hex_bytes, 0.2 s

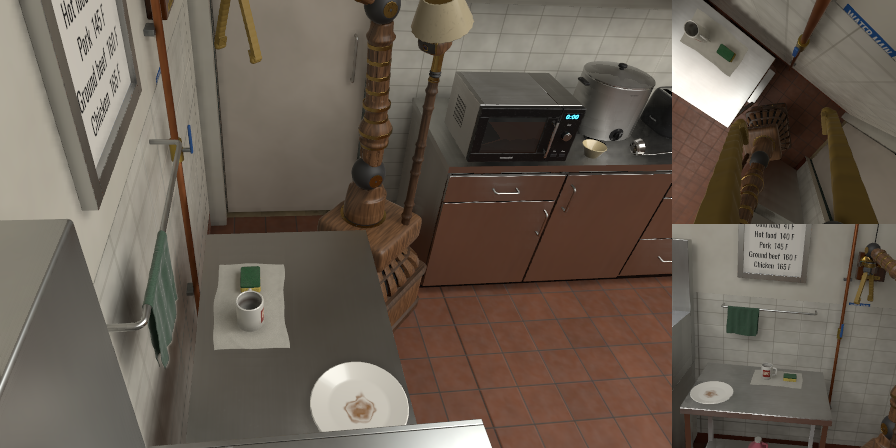R -272 654 1649, 0 100 0, -79 0 61, 140. Camera 1273, 4 63 77, 100 -7 0

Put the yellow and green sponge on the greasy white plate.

800800800800800800492
